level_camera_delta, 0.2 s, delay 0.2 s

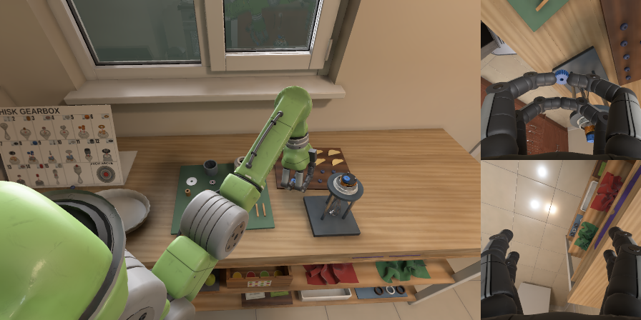R 581 520 108, 0 100 0, -38 0 93, 126, tips 18 -74 147, 18 74 147, -18 74 147, -18 -74 147. L 173 531 413, 21 97 -15, 55 1 84, 11, tips 18 14 130, 18 -13 130, -18 -6 129, -18 6 130. Base. Head 28 46. Camera 706, 0 72 70, 100 0 0

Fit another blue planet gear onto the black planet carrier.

R500500500500500500500 L593453496501493499489t500494497i500509496m500507496r500493496 B500500500
